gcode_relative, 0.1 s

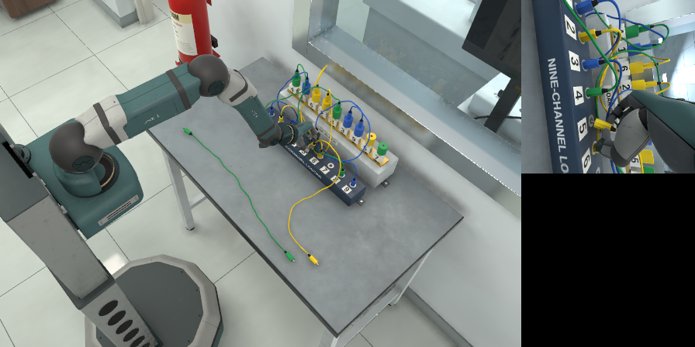R 716 -172 873, 32 -51 -80, 92 36 14, 3, tips 18 33 106, 18 58 108, 7 44 65. Base. Camera -70 -766 2125, 38 42 -82, 73 -68 -1

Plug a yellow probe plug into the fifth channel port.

G91 G1 X0.0 Y0.0 Z0.0 A0.0 B0.0 C0.0 S0.0
